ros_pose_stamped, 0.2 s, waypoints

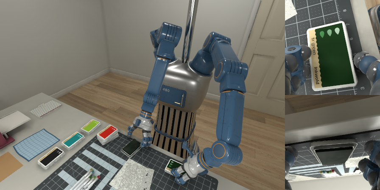R 554 -21 31, 58 -2 -82, 21 97 12, 87, tips 0 -59 115, 16 51 118, -15 50 117. L 592 226 30, 1 -57 -82, -98 14 -11, 59, tips 0 41 116, 15 -37 117, -16 -44 118. Camera 1020 294 638, -73 -44 -53, -52 85 0
right_pose: {position: {x: 0.5539, y: -0.0210, z: 0.0307}, orientation: {x: 0.117, y: 0.946, z: 0.025, w: 0.302}}
right_gripper: {position: 0.0865}
right_thumb: {thumb_x: 0.0000, thumb_y: -0.0587, thumb_z: 0.1151}
right_index: {index_x: 0.0157, index_y: 0.0512, index_z: 0.1175}
right_middle: {middle_x: -0.0152, middle_y: 0.0498, middle_z: 0.1174}
left_pose: {position: {x: 0.5919, y: 0.2257, z: 0.0298}, orientation: {x: 0.612, y: -0.731, z: 0.233, w: 0.189}}
left_gripper: {position: 0.0586}
left_thumb: {thumb_x: 0.0000, thumb_y: 0.0407, thumb_z: 0.1156}
left_index: {index_x: 0.0153, index_y: -0.0371, index_z: 0.1173}
left_middle: {middle_x: -0.0161, middle_y: -0.0438, middle_z: 0.1179}

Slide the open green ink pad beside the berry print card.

right_pose: {position: {x: 0.5531, y: -0.0225, z: 0.0278}, orientation: {x: 0.119, y: 0.946, z: 0.027, w: 0.300}}
right_gripper: {position: 0.0917}
right_thumb: {thumb_x: 0.0000, thumb_y: -0.0626, thumb_z: 0.1145}
right_index: {index_x: 0.0156, index_y: 0.0518, index_z: 0.1176}
right_middle: {middle_x: -0.0152, middle_y: 0.0508, middle_z: 0.1173}
left_pose: {position: {x: 0.5920, y: 0.2255, z: 0.0288}, orientation: {x: 0.612, y: -0.732, z: 0.234, w: 0.189}}
left_gripper: {position: 0.0786}
left_thumb: {thumb_x: 0.0000, thumb_y: 0.0527, thumb_z: 0.1156}
left_index: {index_x: 0.0153, index_y: -0.0481, index_z: 0.1173}
left_middle: {middle_x: -0.0156, middle_y: -0.0523, middle_z: 0.1174}
